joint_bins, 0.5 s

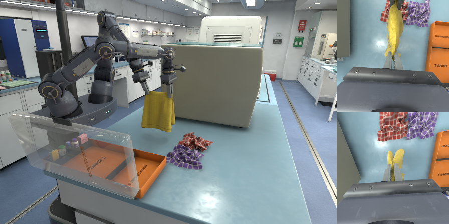R joints -33 65 6 43 -25 80 41, 577 109 263, 9 1 -100, -1 -100 -1, 7. L joints -65 22 -46 119 -22 30 36, 437 106 265, 42 -1 -91, -1 -100 0, 5. Torso joints 596. Base. Camera 989 -946 579, -35 87 -34, 93 38 2

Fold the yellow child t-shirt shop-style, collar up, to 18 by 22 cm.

128 128 128 128 128 128 128 14 128 128 128 129 128 127 129 0 128 128 128 128
